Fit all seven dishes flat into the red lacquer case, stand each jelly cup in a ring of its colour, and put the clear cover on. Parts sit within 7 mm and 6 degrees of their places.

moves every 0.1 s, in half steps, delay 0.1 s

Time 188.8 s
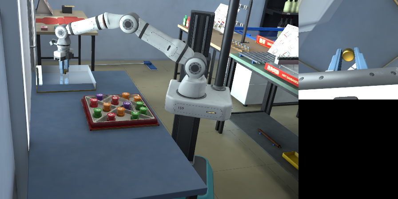C524 R391660682500600500545500589027e480581667

R538448459
R554448445
R571452431
R576456425
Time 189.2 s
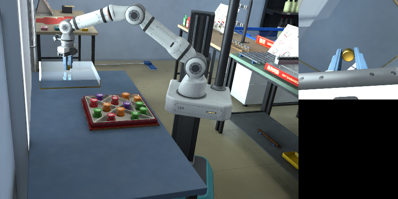C524 R399651674499600501546500589027e486569663

R579456420
R580456418
R583470417
R583484417
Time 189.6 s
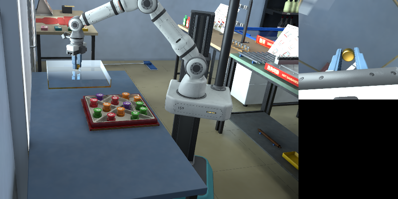C524 R415644657499600501546500589027e500552655

R583496415
R583498415
R585500416
R585500416
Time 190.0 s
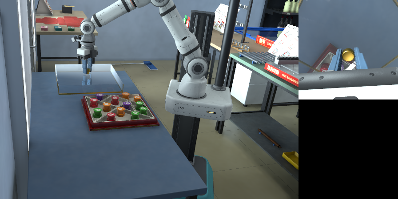C524 R432643640499600500546500589027e512542648

R583502415
R583500415
R583502415
R583502415
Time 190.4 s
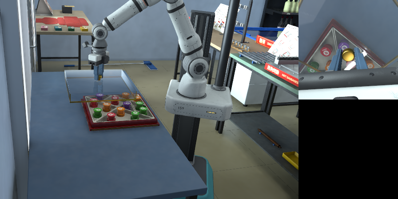C524 R449644623499600500546500589027e523536642

R583502415500500500500
R582502419
R573502426
R562502438
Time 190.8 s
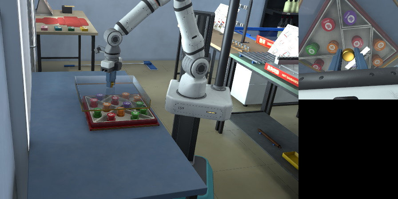C524 R465646606499600501546500589027e533532637

R546502452
R531500467
R516498483
hold
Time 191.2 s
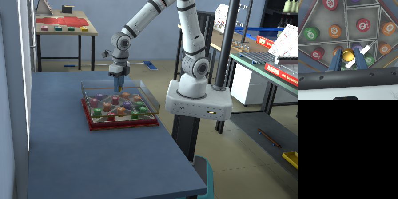C524 R474647597499600500546500589027e537531634

hold
hold
R499508502
R498518504
R498528504
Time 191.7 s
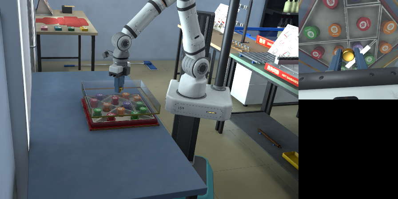C524 R474647597499600500546500589027e537531634

R499530502
R502530501
R502528501
R500522500
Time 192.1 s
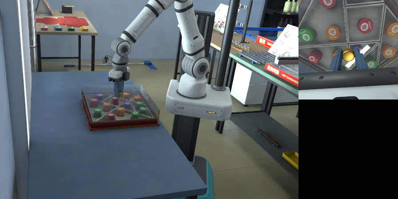C524 R474654598500600500546500589027e534533632

R500520500
R500514500
R502510501
hold
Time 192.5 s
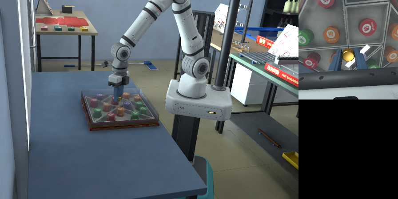C524 R474659598500600500546500589027e531535630

hold
R500502500500500500523
hold
hold
hold
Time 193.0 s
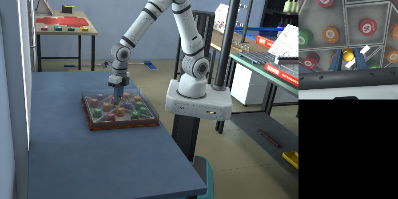C524 R474659598500600500546500589027e530535630

hold
hold
R500496500
R500482500
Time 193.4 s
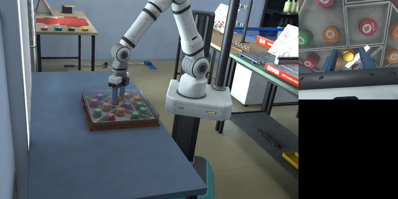C524 R474660598500600500546500589050e530535630

R500460500
R500434500
R500414500
R500398500
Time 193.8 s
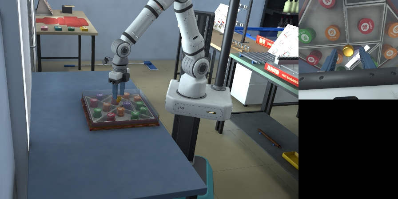C524 R474653598500600500546500589050e534533633

R500392500
R498406499
R500430500
R500462500
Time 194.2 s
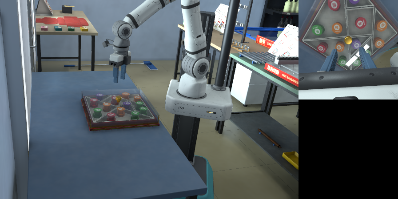C524 R474632598499600500546500589050e544529638

hold
hold
hold
hold
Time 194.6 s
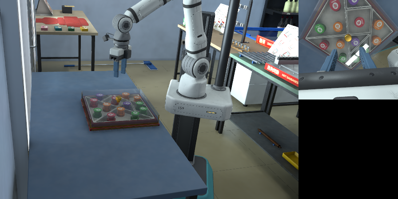C524 R474627598500600500546500589050e546528639

hold
hold
hold
hold
